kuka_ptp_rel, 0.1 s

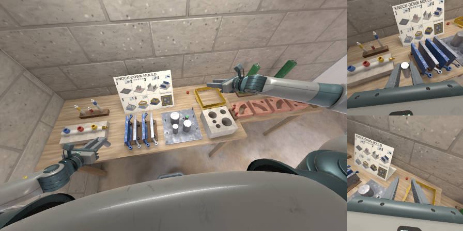R joints 66 74 -88 120 32 -29 -129, 641 -331 1117, 74 35 -58, 42 -91 0, 43. L joints -7 80 -49 139 -21 -48 -92, 418 357 995, 76 -14 -64, -19 -98 0, 29. Torso joints 906. Base. Head -9 57. Camera 122 -11 1617, 53 -8 -84, -15 -99 0

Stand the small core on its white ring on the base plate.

L: PTP_REL {A1 3.39, A2 -4.22, A3 -0.47, A4 -0.14, A5 3.24, A6 -3.57, A7 -3.92}
L: GRIP(19.3)
